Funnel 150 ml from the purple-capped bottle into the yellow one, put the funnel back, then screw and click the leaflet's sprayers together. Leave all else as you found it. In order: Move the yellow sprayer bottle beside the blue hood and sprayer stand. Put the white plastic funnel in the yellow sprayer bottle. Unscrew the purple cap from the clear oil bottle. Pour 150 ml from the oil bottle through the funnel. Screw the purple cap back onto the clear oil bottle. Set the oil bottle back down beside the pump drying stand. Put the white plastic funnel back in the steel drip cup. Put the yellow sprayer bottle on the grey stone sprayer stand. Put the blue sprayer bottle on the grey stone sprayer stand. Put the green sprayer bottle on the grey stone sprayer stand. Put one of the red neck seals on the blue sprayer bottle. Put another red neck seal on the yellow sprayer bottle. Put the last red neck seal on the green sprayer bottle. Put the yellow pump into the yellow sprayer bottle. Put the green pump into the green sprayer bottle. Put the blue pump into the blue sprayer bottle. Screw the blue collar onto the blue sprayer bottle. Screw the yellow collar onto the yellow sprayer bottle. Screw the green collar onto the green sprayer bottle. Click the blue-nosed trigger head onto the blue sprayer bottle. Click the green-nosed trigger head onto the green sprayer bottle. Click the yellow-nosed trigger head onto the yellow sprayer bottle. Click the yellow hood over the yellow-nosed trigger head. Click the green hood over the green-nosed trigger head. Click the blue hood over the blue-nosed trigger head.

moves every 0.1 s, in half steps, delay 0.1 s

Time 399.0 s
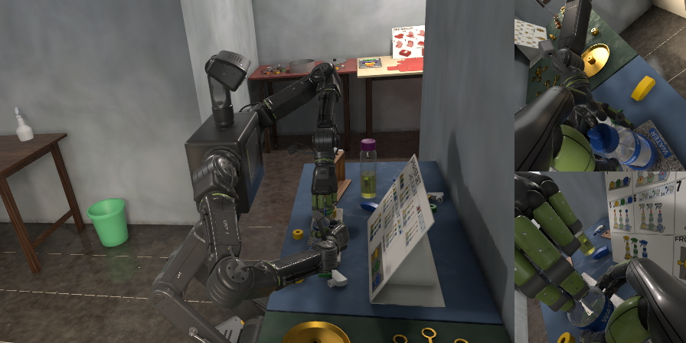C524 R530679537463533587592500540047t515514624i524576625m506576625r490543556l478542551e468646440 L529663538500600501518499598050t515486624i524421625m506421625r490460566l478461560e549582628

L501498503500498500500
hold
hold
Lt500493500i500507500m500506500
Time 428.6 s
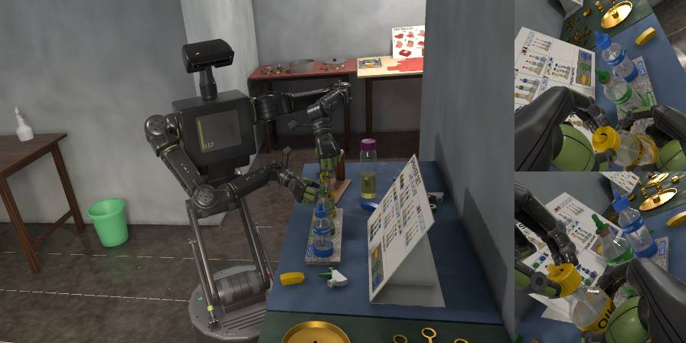C524 R541678596594533490489500401047t515514624i524576626m506576625r490543556l478542551e431672592 L541659594500600501488499599027t516474624i524433625m506432625r491460562l479461556e571614687

L499498502500542500500t502469489i497517495m499516494r500500497l500500498
L499498502500562500500t502472491i498515496m499514495l500500498
L499500502500578500500t502476492i498513496m500513495r499499497l500500498
L499500502500586500500t502478493i498512496m500511496l500499498
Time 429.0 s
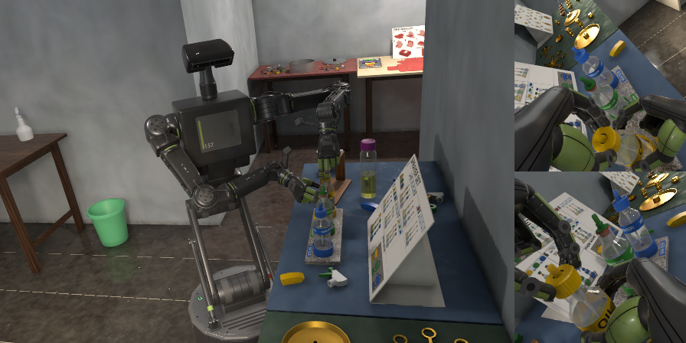C524 R541678596594533490489500401047t515514624i524576626m506576625r490543556l478542551e431672592 L541659595500600501524499597027t515475624i524433626m506433625r491460559l479460553e571614689

L497500501500590500500t501481494i498510497
L498502499500594500500r500499499l500499499
L498502499501598498500t502475493i498513497m500512496l500499499
L496500499501600498500t502471490i498515496m500514495r500498499e507476420
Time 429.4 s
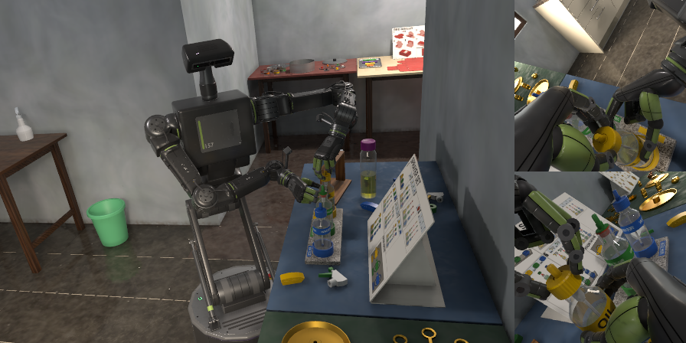C524 R541678596594533490489500401047t515514624i524576626m506576625r490543556l478542551e431672592 L541659595500600501580500560028t516476624i524433625m506433625r490459557l479459552e572613681

L494498501502600501500t502468489i497516495m500515494
L497498501502602501500t502469489i497515495m500514494
L497498501501602498500t501471490i497514495m500513494
L494498501501602498500t501472491i498513496m500512495e486484411
